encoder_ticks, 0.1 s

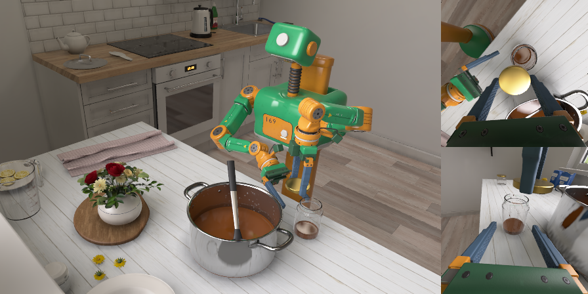R joints 58 0 -78 95 29 -36 -150, 357 244 67, 31 90 -31, 94 -33 1, 80. L joints 133 45 -115 71 116 -105 -17, 389 268 157, 1 -2 -100, 63 77 -1, 69. Torso joints 658. Camera 1197 712 742, -64 -60 -47, -70 72 3
2709,2048,1163,3134,2379,1641,338,80,3558,2565,736,2854,3365,854,1856,69,658

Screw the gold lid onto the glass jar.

2709,2050,1162,3136,2380,1641,338,80,3558,2565,736,2856,3366,854,1858,59,658
